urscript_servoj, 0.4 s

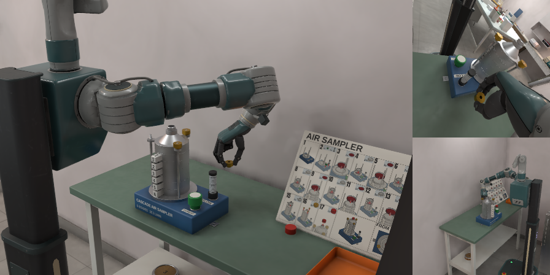R joints 96 42 -120 73 -41 79 66, 522 -191 162, 1 0 -100, -64 77 0, 19, tips 16 32 123, 23 65 125, 5 66 125, -10 41 57, -22 41 52. Torso joints 721. Base. Camera -692 -896 772, 78 51 -35, 55 -84 -1
servoj([1.6794, 0.7293, -2.0903, 1.2772, -0.7114, 1.3708, 1.1578])
rq_move(205)
set_thumb([0.016, 0.032, 0.123])
set_index([0.023, 0.065, 0.125])
set_middle([0.005, 0.066, 0.125])
set_ring([-0.010, 0.041, 0.057])
set_little([-0.022, 0.041, 0.052])
set_torso([0.721])
set_base([0.000, 0.000, 0.0000])

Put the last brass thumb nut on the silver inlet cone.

servoj([1.8465, 0.6840, -2.0620, 1.4258, -0.6906, 1.5147, 1.1869])
rq_move(244)
set_thumb([0.017, 0.051, 0.117])
set_index([0.022, 0.055, 0.123])
set_middle([0.006, 0.054, 0.120])
set_ring([-0.010, 0.043, 0.056])
set_little([-0.021, 0.042, 0.051])
set_torso([0.723])
set_base([0.000, 0.000, -0.0002])
